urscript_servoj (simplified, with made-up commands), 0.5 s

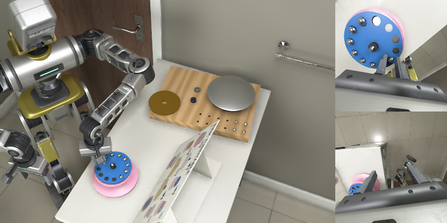R joints 127 42 -125 102 -65 78 96, 443 -210 172, 0 0 -100, -74 -68 0, 82. L joints 98 15 -101 89 98 -82 46, 446 15 90, 0 0 -100, -44 -90 0, 22. Torso joints 406. Base. Camera 1226 -179 1307, -53 34 -77, 55 84 -1
right: servoj([2.2227, 0.7386, -2.1746, 1.7734, -1.1299, 1.3649, 1.6719])
right: rq_move(64)
left: servoj([1.7105, 0.2635, -1.7561, 1.5471, 1.7105, -1.4246, 0.8098])
left: rq_move(203)
set_torso([0.406])
set_base([0.000, 0.000, 0.0000])

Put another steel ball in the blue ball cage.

right: servoj([2.2232, 0.7369, -2.1739, 1.7730, -1.1290, 1.3657, 1.6729])
left: servoj([1.7621, 0.3756, -1.7367, 1.6219, 1.7362, -1.4635, 0.7854])
set_base([0.000, 0.000, -0.0002])
